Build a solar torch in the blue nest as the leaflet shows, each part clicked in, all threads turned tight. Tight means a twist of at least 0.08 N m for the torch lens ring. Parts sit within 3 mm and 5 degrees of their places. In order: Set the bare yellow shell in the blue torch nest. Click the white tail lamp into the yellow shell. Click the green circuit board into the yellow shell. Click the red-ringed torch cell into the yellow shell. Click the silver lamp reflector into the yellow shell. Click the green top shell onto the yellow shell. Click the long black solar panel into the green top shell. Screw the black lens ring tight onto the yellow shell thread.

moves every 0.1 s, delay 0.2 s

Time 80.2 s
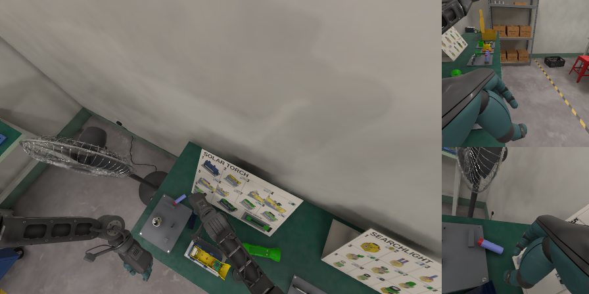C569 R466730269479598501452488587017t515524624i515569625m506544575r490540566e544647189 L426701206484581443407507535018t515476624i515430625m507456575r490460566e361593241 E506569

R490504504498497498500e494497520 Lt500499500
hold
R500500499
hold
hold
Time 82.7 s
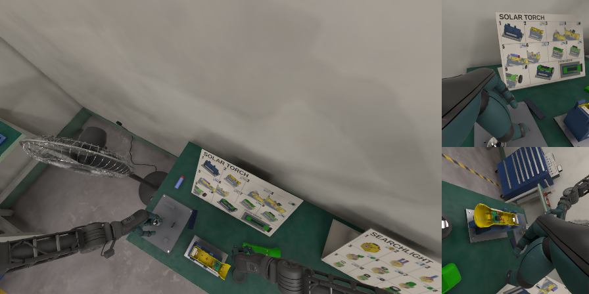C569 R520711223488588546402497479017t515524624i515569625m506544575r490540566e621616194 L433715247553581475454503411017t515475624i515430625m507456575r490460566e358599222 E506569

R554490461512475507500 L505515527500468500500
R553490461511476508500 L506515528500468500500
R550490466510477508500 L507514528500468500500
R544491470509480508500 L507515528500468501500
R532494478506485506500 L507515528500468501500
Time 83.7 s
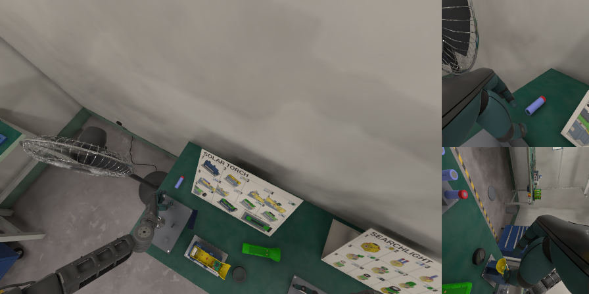C569 R561701192438564545440498420017t515524624i515569625m506544575r490540566e634585186 L439731278546581536561501421017t515475624i515430625m507456575r490460566e382630200 E506569

L505511518500481500500
L503508511500488500500
L500504504500494501500
hold
hold
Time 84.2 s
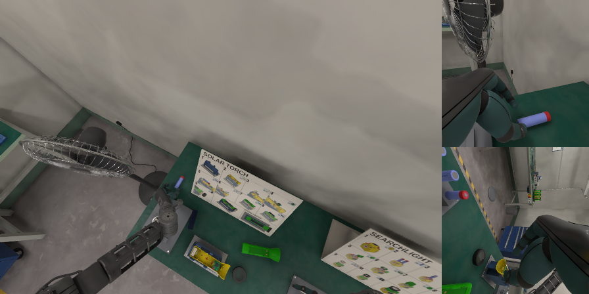C569 R561701192438564545440498420017t515524624i515569625m506544575r490540566e634585186 L442738289529581550587500451017t515475624i515430625m507456575r490460566e401642203 E506569

L502501504
L505502507
L507502508
L506503507499500500500
L505503508
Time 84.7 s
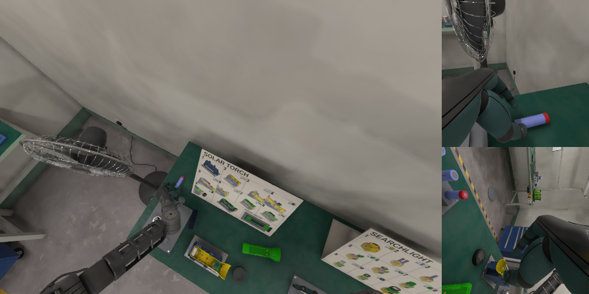C569 R561701192438564545440498420017t515524624i515569625m506544575r490540566e634585186 L443738291527582551588500453017t515475624i515430625m507456575r490460566e404643205 E506569

L505503509
L505507508
L505511507t500501500
L504510504t500497500i500503500m500500499r500500499
L501508501t500498500i500502500m499500500r500500501
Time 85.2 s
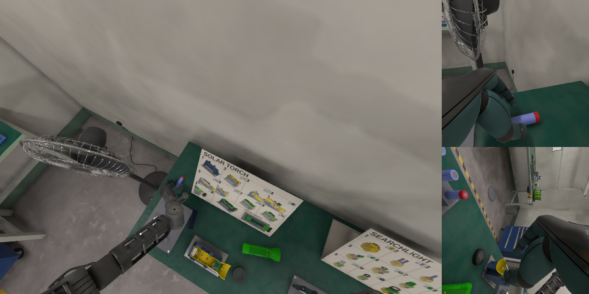C569 R561702192438564545440498420017t515524624i515569625m506544575r490540566e634585186 L445740295527582550588500453017t515475624i515430625m507456575r490460566e407644208 E506569

Lt500497500i500503500m500500499r500500499
Lt500500501i499500500m500500501r500500501
Lt500498500i500503500m500500499r500500499
Lt500497500i500503500m500500501r500500501
Lt500495500i500504500
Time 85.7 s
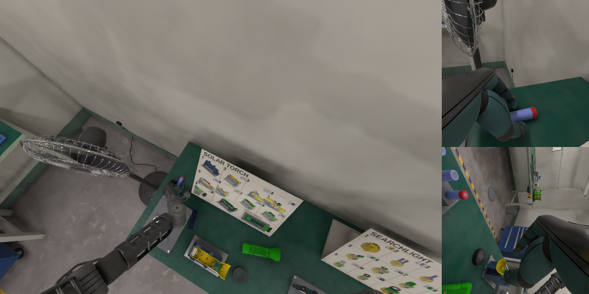C569 R561701192438564545440498420017t515524624i515569625m506544575r490540566e634585186 L446744296527582550588500453014t515473624i515432625m506456574r490460566e410645210 E506569

Li500504500m500500501
Lt500497500i500504500
Lt500496500i501504500
Lt500496500i501504500
Lt500499500i500501500r500500499
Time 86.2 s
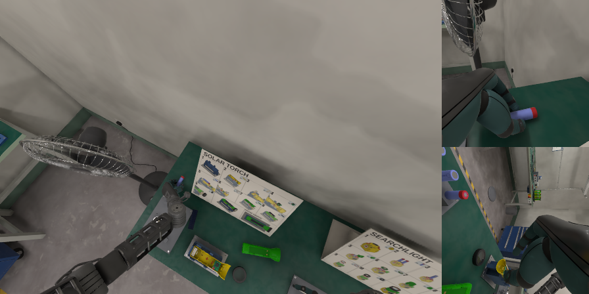C569 R561701192438564545440498420017t515524624i515569625m506544575r490540566e634585186 L446744296527582550588500453007t515469624i515437626m506456575r490460567e410645210 E506569

Lt500495498i500506498m500500498r500500498
Lt501492497i501509497m500500497r500500497
Lm500500497r500500497
Lt501491498i502509498m500500497r500500497
Li501509498m500500497r500500497
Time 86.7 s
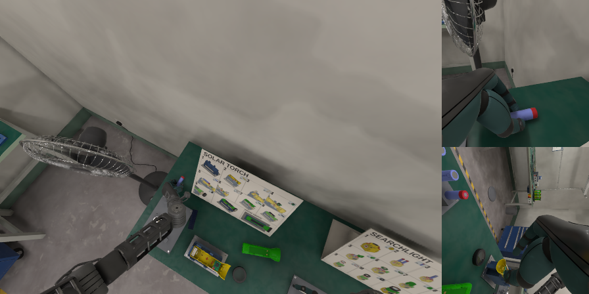C569 R561701192438564545440498420017t515524624i515569625m506544575r490540566e634585186 L446744296527582550588500453005t515467624i515439625m506456572r490460564e410645210 E506569

Lm500500497r500500497
Lm500500497r500500497
hold
L501497500m500500497r500499497
L501490499
